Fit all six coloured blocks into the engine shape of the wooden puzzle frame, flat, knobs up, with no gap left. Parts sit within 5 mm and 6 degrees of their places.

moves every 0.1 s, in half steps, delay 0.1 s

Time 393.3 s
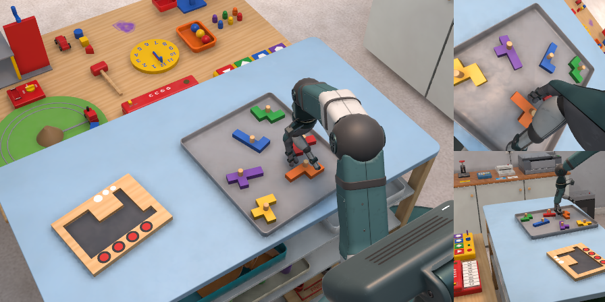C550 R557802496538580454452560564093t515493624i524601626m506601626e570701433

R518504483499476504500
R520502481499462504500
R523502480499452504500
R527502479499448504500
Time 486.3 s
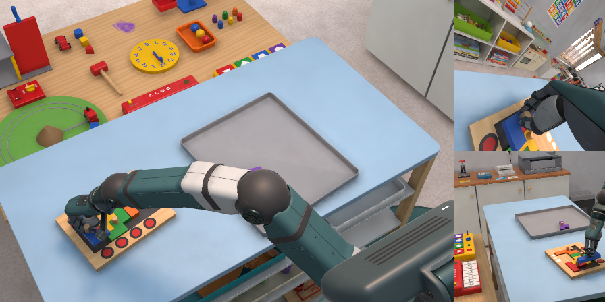C550 R418796441499600505407497537007t515535624i524557625m507557625e525706405

hold
R513510536496498502500
R512520538494500500500
R512524538
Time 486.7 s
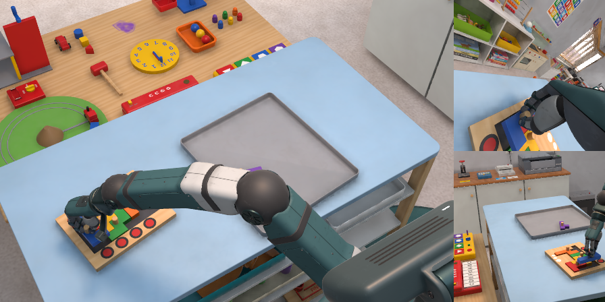C550 R417797441499600505407497537007t515535624i524557625m507557625e524706405

R515524535
R516518533496498502500
R516512533
R516506533
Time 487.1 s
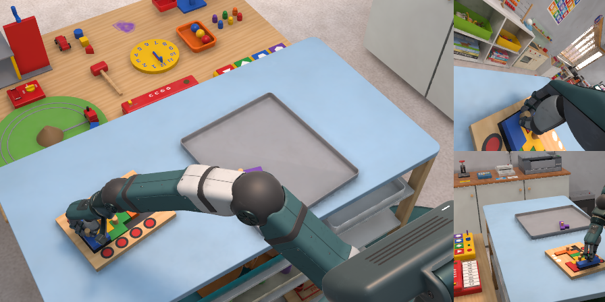C550 R417802441499600504407498538007t515535624i524557625m507557625e523709406

hold
hold
R516500530
R514500529
hold
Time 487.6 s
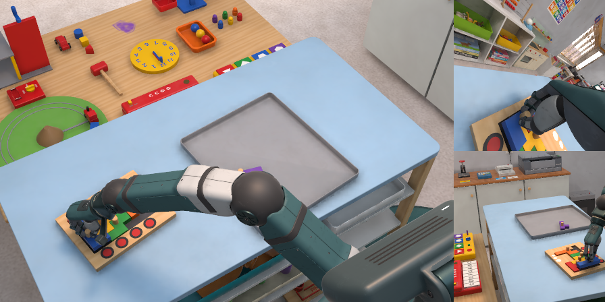C550 R417802441499600504407498538007t515535624i524557625m507557625e522709406

R514506532
R516510533
R516510533
R516506533
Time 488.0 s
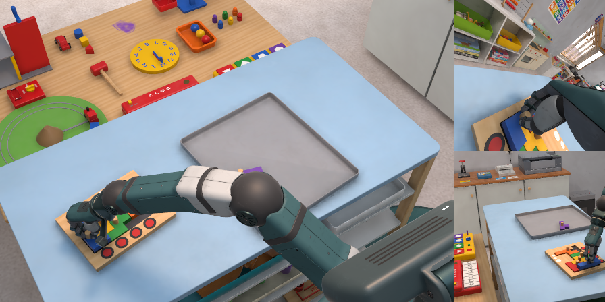C550 R417803441499600504407498538007t515535624i524557625m507557625e522709406

hold
hold
R513502533
R513504533
R513508533
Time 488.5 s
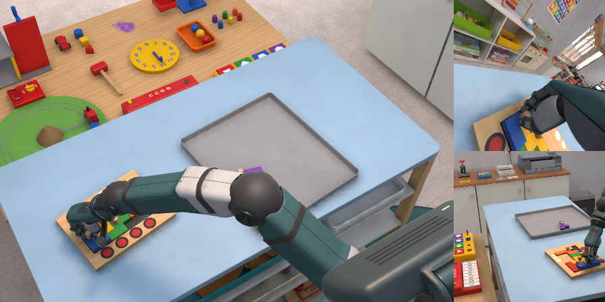C550 R417804441499600504407498538007t515535624i524557625m507557625e522709406

R514510532
R514510532
R516510533
R516510533
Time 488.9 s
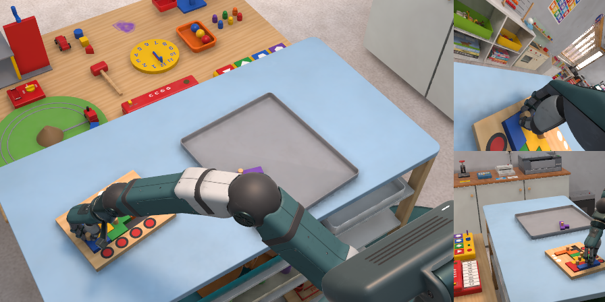C550 R417806441499600504407498538007t515535624i524557625m507557625e521710406

R516508533
hold
R516502533
hold
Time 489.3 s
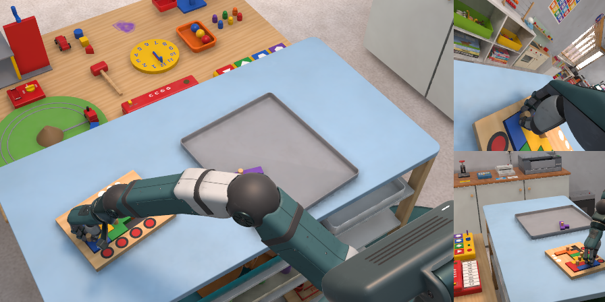C550 R417807441499600504407498538007t515535624i524557625m507557625e521711407

R514502532
Rt501507498i499496499m499496499
Rt500502500i500499500m500499500
Rt500499500i500501500m500501500
Rt500497500i500503500m500503500
Rt500495500i500505500m500505500
Rt500493500i500508500m500509500
Rt500496500i500506500m500506500
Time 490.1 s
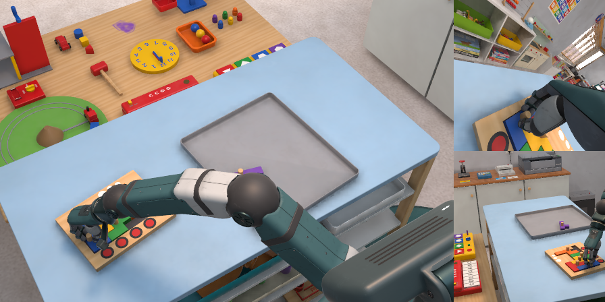C550 R417807441499600504407498538015t515531624i524561626m506561625e521711407

hold
hold
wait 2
R516478533t500497500i500503500m500503500
R519456533497496500500
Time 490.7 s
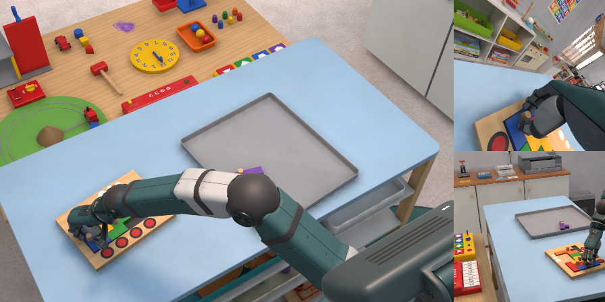C550 R417807441499600504407498538023t515528624i524566626m506566625e521711407

R532448539502488491500
R551456551507476480500
R579476565512460465500
R602494578515446454500
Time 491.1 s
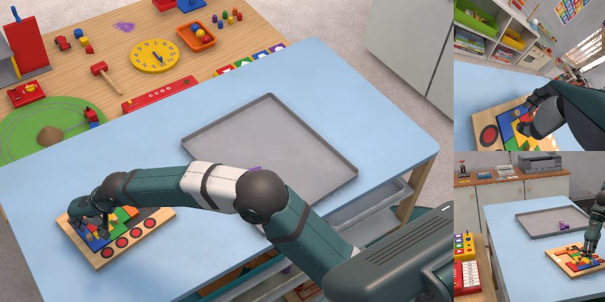C550 R421797443506599508405504531029t515525624i524569626m506569625e525707406

R615504584511436448500
R618506581504432447500
R616508577499430450500
R613508572490428454500
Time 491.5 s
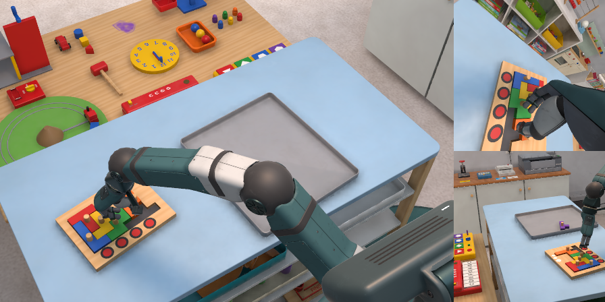C550 R442796454535589529408538492029t515525624i524569626m506569625e527706410

R611510565484428458500
R608510562477428463500
R608508559471428466500
R604506558464428471500
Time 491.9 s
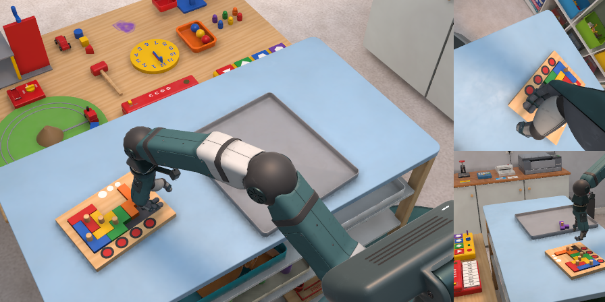C550 R465797467543579545442562447029t515525624i524569626m506569625e529708418

R604506561456430477500
R605508562451432483500
R604512561447434493500
R597516557445438499500
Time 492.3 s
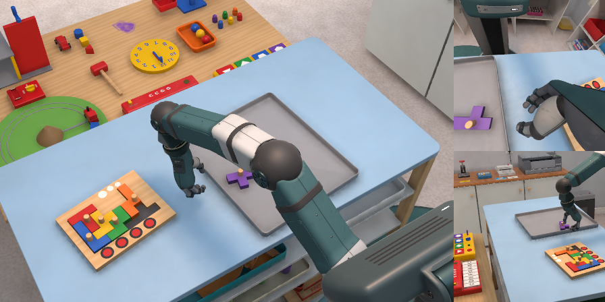C550 R489797481534584542491547412029t515525624i524569626m506569625e533713429

R583516551448448504500
R569516546454458510500
R556514537464470510500
R541510529474480509500
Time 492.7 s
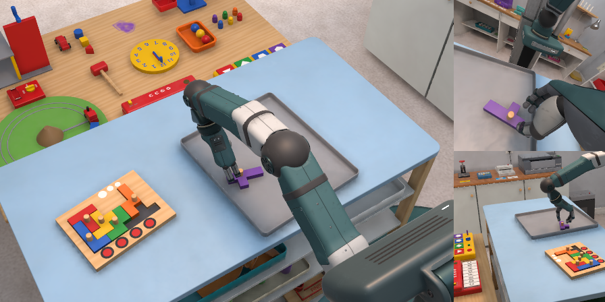C550 R508800492517597518528513405029t515525624i524569626m506569625e539722442

R522508517485488505500
hold
R500502503
hold
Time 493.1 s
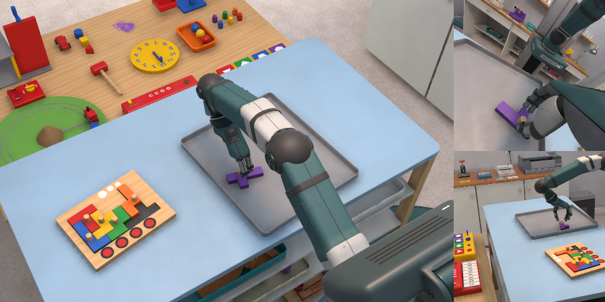C550 R514801495511599506537502407029t515525624i524569626m506569625e541727447

hold
hold
hold
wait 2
R503512503
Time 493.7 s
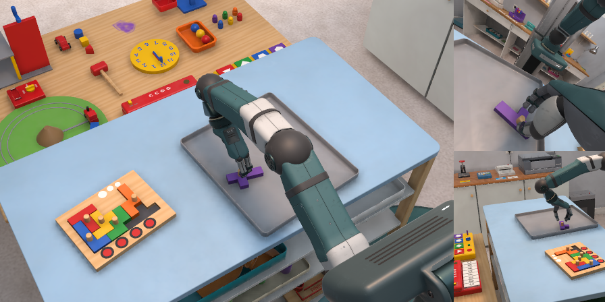C550 R513801494512599507537502407029t515525624i524569626m506569625e541727447

R503520500
R503526503
R504524504
R506518505
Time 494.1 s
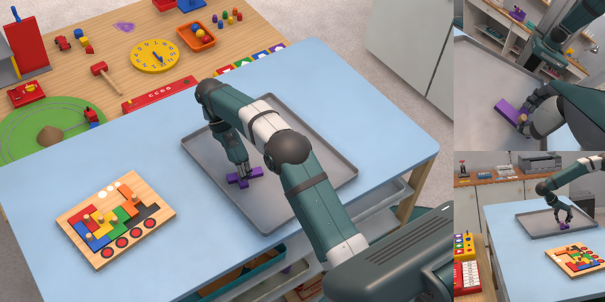C550 R513805494512599507537502407029t515525624i524569626m506569625e540727447

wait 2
R503502505
Rt500506500i500494500m500495500
R503506505
R503508505i500494500m500494500
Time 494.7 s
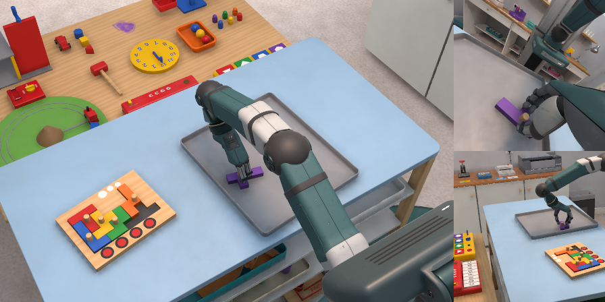C550 R513806494512599507537502407027t515526624i524568626m506568626e540728447

R503510505t500504500i500494500m500494500
R503508505t500504500i500494500m500494500
Rt500504500i500494500m500494500
Rt500505500i500493500m500494500
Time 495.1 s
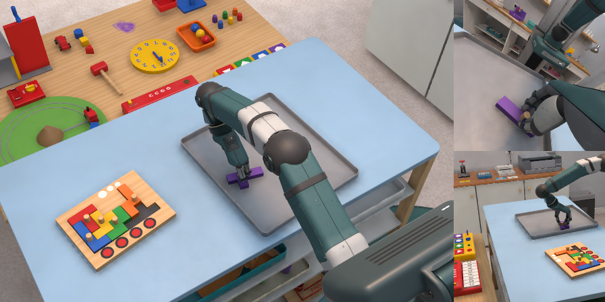C550 R513808494512599507537502407012t515532624i524559626m506560626e540728447

Rt500499500i500493500m500499500
Rt500503499i499498499m500498499
Rt501508498i498498498m500497498
Rt501512497i499498498m500495498
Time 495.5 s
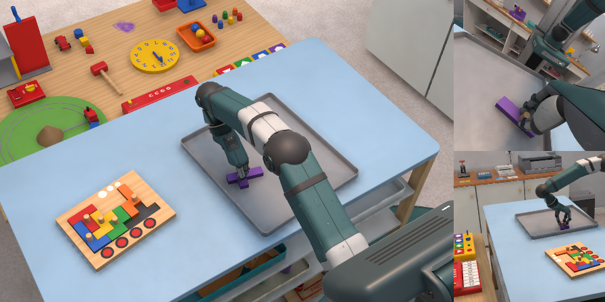C550 R513808494512599507537502407008t515532625i525554626m507557626e540728447

Rt501509497m500496498
hold
hold
hold
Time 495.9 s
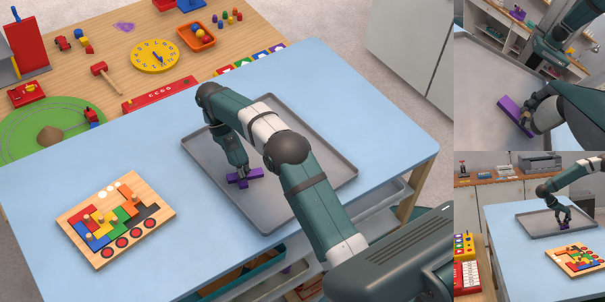C550 R513808494512599507537502407007t515534624i524555626m507557625e540728447

hold
R503480505
R503456505501502499500t500509498
R497442500507506495500m499495498
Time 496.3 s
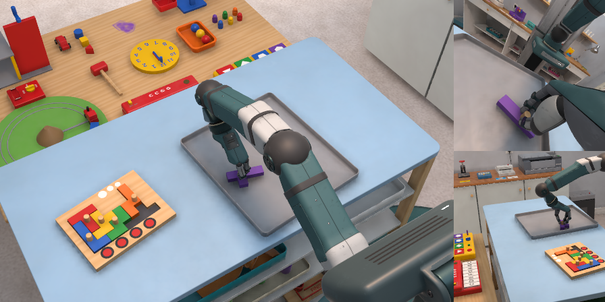C550 R513804494512599507537502407007t515534624i524555626m507557625e540728447

R486444495515514492500
R465460482533532487500
R447478472549552485500
R436486464553564489500t500509497i498496498
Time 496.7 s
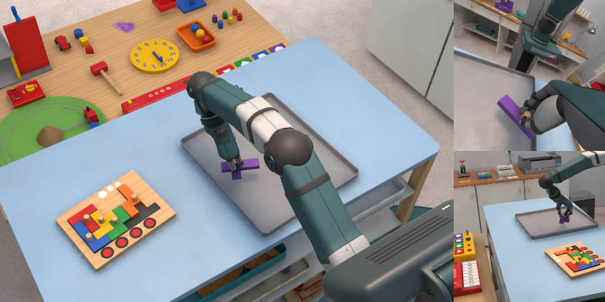C550 R507794491522595522521518404006t515535624i524555626m506557626e540720441

R431488463552568496500t500510497m500494497
R430492461548572503500
R430498461543574509500
R433500464538576515500
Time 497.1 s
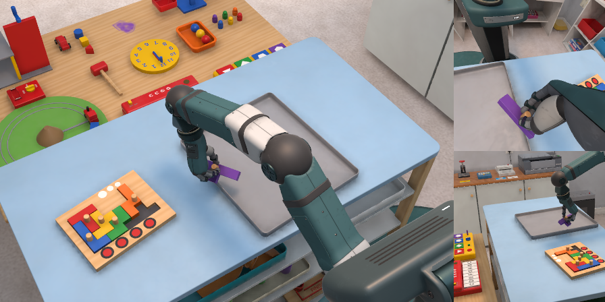C550 R494791484542581540474553419006t515535624i523555625m506557625e537711430

R436500469531576522500
R442498475528576528500
R445498480522576533500
R450498484516576539500
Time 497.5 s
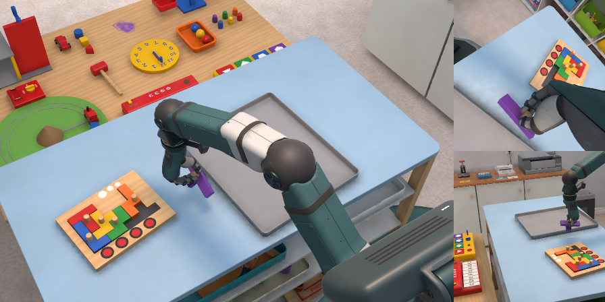C550 R481790477552579533430561463006t515535624i523555625m506557625e538705422

R453500490512574543500
R457500491507572546500
R459504492501570550500
R460512496496568553500
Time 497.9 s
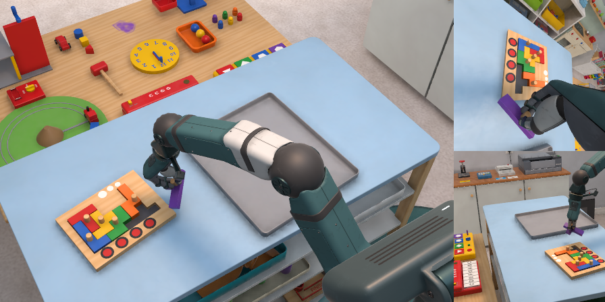C550 R467790470541590516409538515006t515535624i523555625m506557625e540699415

R464516498492564554500
R473516503489554552500
R482516508488542546500
R494518516489530533500
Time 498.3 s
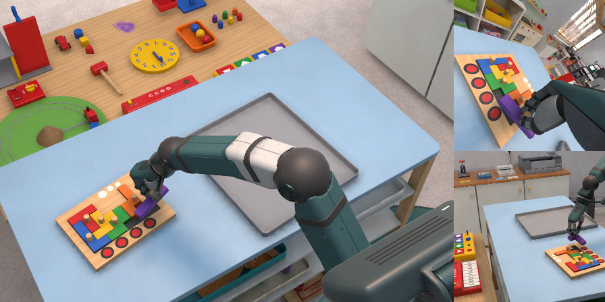C550 R455793464510600501417508555006t515535624i523555625m506557625e542696410

R504518522490518523500
R514512526
R521506530497500506500
hold
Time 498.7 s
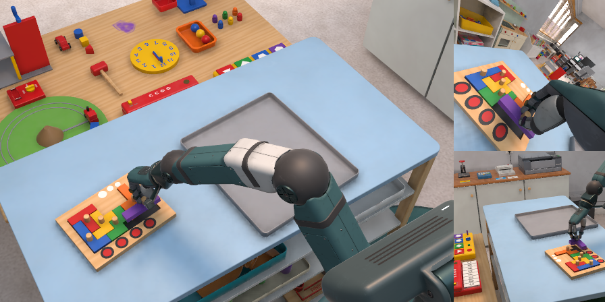C550 R451796461496600497424499565006t515535624i523555625m506557625e542696409

hold
R522504533500492500500
R520510531503486497500
R522516533
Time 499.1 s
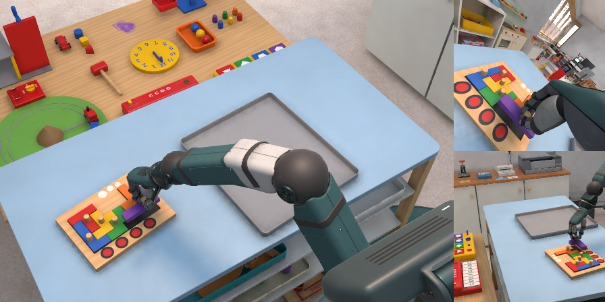C550 R450797461497600499423499564006t515535624i523555625m506557625e541696409

R523520534
R524518533
R524512533t499510497i500496499
R523506534
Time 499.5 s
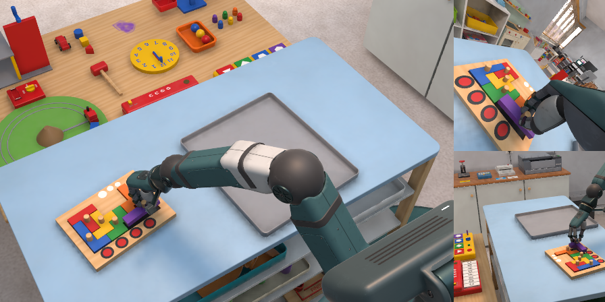C550 R450800461498600499421499562006t515535624i523555625m506557625e540698410

R523504534
hold
hold
R526502531496500504500
R526506531495504506500
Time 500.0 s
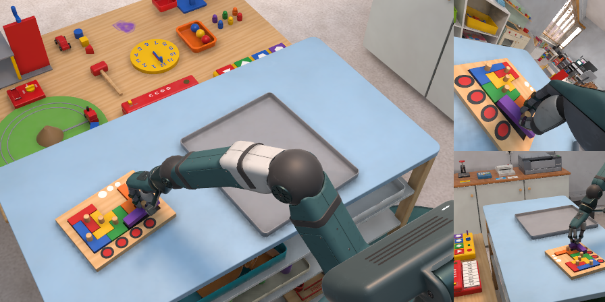C550 R450801462498600500421499562006t515535624i524555625m507558625e539698410

R524514533495502506500
R524520533
R524514533
hold
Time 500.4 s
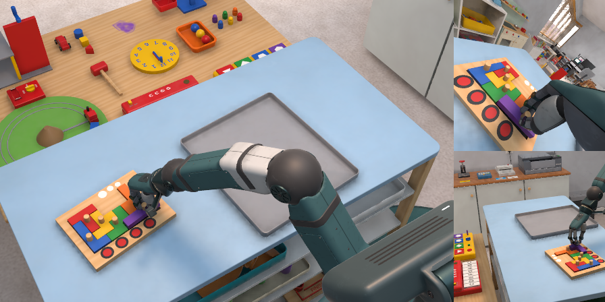C550 R450803461496600498423498564006t515535624i524555625m507558625e539698411

hold
R522502533497498503500
R522506533
R524508533497498503500
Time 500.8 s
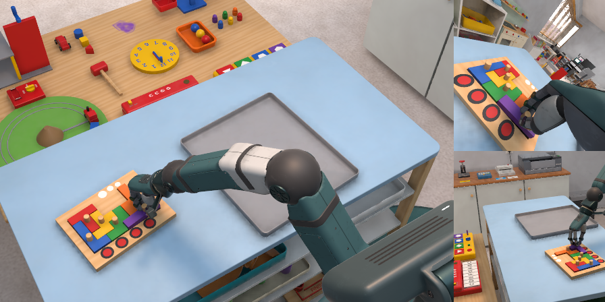C550 R450804461496600499423498564006t515535624i524555625m507558625e539699411

R524510533
R523510534497498503500
R523510534
R523508534
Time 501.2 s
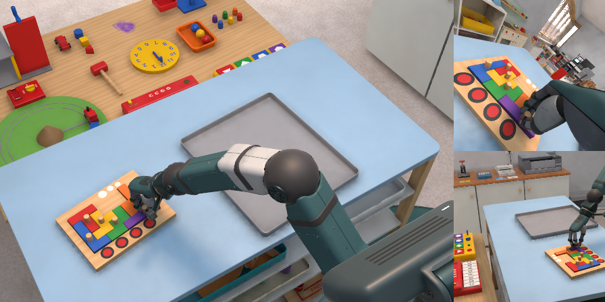C550 R450806461495600499424497564006t515535624i524555625m507558625e538699411

R524508533
R524506533
hold
hold
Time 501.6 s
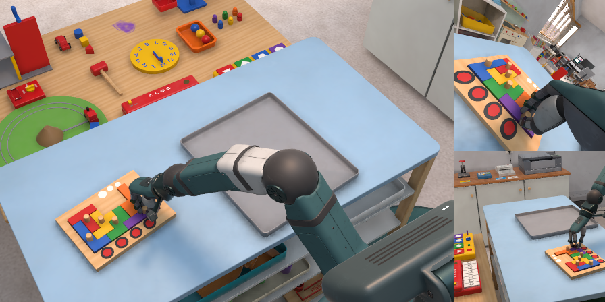C550 R450807462495600499424497564006t515535624i524555625m507558625e537700412

Rt500505499i499499500m500496499
Rt499500500i500499500m500499500
Rt500498500i500502500m500502500
Rt500496500i500504500m500504500
Rt500492500i500512500m500508499
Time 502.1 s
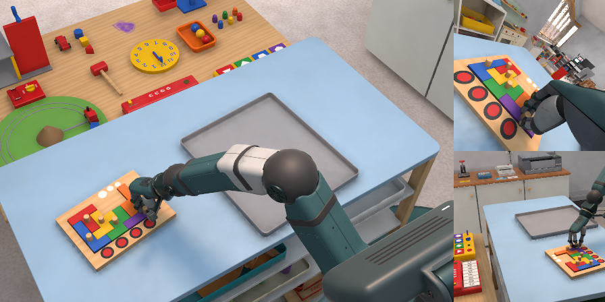C550 R450807462495600499424497564009t514533625i525555626m507559626e537700412

Rt501494500i500511499
Rt501498500i500506500
Rm500501500
hold
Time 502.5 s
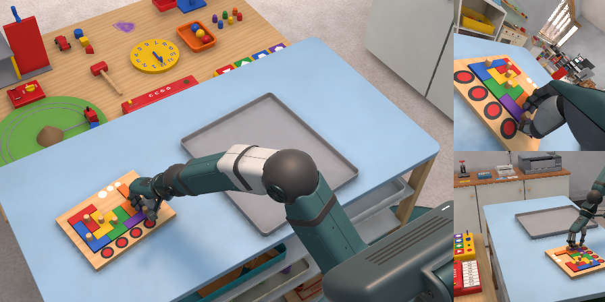C550 R450807462495600499424497564024t515527624i524567625m507566625e537700412

Ri499499500
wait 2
R523492534
R526482534
R526472534
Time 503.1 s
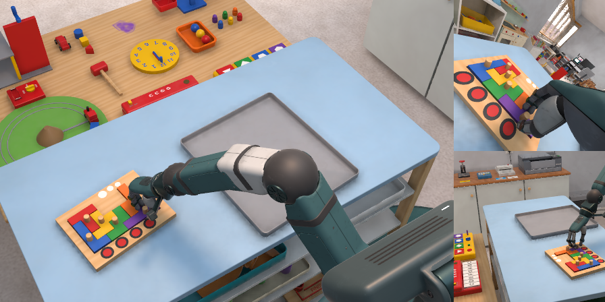C550 R450805462495600499424497564023t515528624i523566626m507566625e538700411

R526468534
R526480534
R524494533
hold
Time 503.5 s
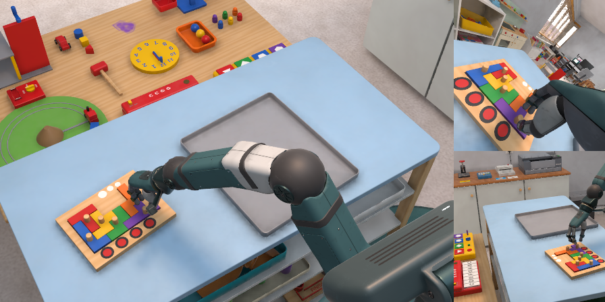C550 R451800462495600499424497565023t515528624i523566626m507566625e540697410

hold
R530488530503496511500t500494500i500506500m500505500
R535472526512494519500t500482500i500518500m500517500
R539460522517494526500t500479500i500521500m500521500
R542454522521494530500
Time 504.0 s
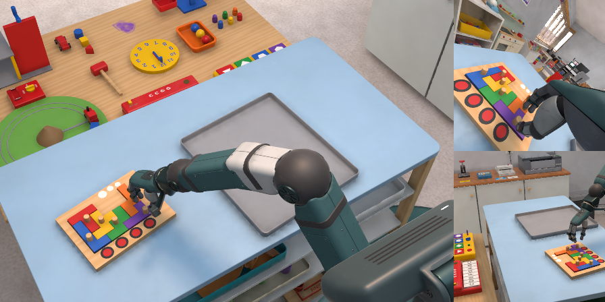C550 R451797461489599504423489563037t515521625i524573626m507573625e543695408

R545448519527492535500
R546442517530492538500
R546440517532494537500
R545444519530494535500t500499500
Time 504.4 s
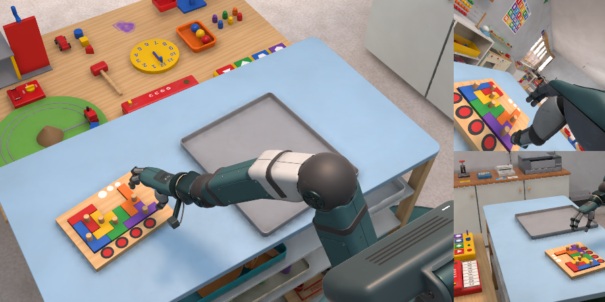C550 R454785458465591524428458555067t515506625i524588626m507588625e552690401

R541452520527494533500
R537460522523496529500
R535470524518496522500
R533478527514496515500
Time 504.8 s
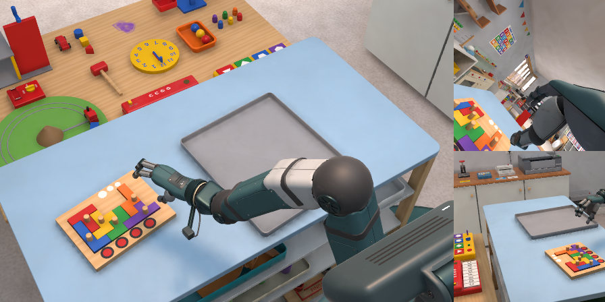C550 R458773456445573540440432542068t515505624i524588626m507588625e557687397

R527488530508498510500
hold
R522502533500498500500
hold
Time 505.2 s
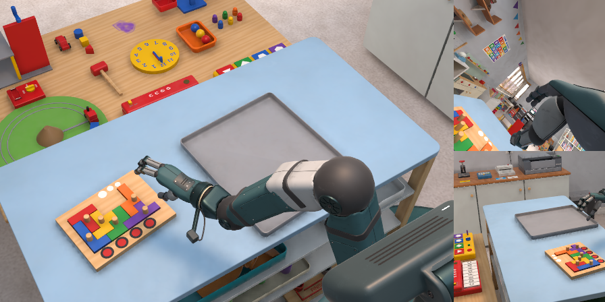C550 R459769455440566545445425537068t515505624i524588626m507588625e557687397

hold
hold
hold
hold
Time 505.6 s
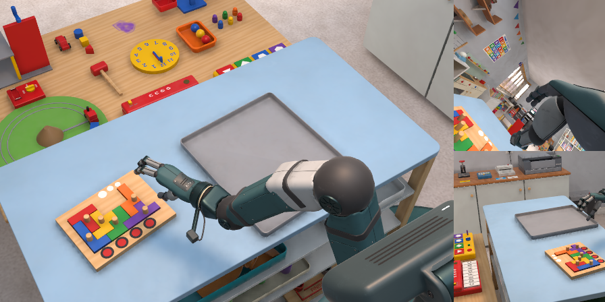C550 R459769455440566545445425537068t515505624i524588626m507588625e557687397

hold
hold
hold
hold
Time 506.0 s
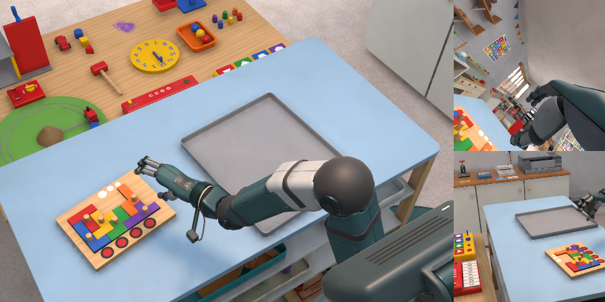C550 R459769455440566545445425537068t515505624i524588626m507588625e557687397

done
